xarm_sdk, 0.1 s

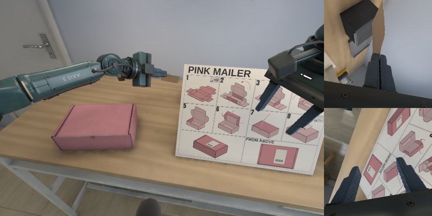R 326 -262 241, 11 0 -99, 90 42 10, 60. L 639 -47 185, 46 -79 -40, 58 -7 81, 0. Base. Head -4 40. Camera 114 -6 456, 76 -5 -64, -7 -100 0
right.set_servo_cartesian([326.4, -261.7, 240.8, 174.3, 2.5, 114.8])
right.set_gripper_position(466)
left.set_servo_cartesian([638.7, -46.7, 184.6, 116.5, 25.4, 42.5])
left.set_gripper_position(2)
base.move(0.0, 0.0, 0.0)
head.move(-4.1, 40.1)

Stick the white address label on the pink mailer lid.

right.set_servo_cartesian([326.4, -261.9, 240.7, 174.3, 2.6, 114.8])
left.set_servo_cartesian([629.2, 5.0, 191.6, 116.5, 25.4, 43.5])
left.set_gripper_position(23)
